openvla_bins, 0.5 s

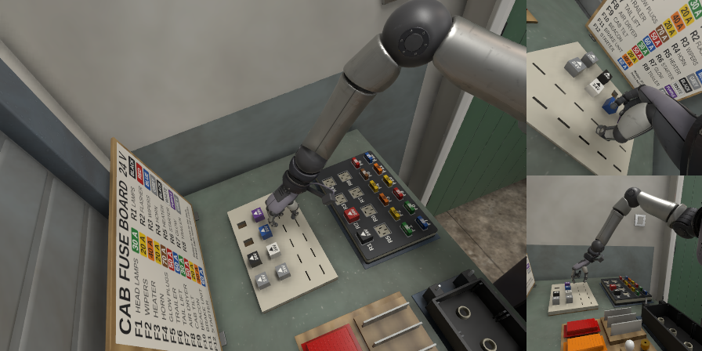R 54 115 756, 20 62 76, -92 38 -7, 24, tips 13 14 104, 13 64 105, 5 37 62, -8 34 55. Base. Camera 737, -19 -61 -77

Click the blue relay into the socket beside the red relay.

102 139 135 128 127 126 77 128 128 128 128 128 128 128 128 128 128 128 128 128 128 128
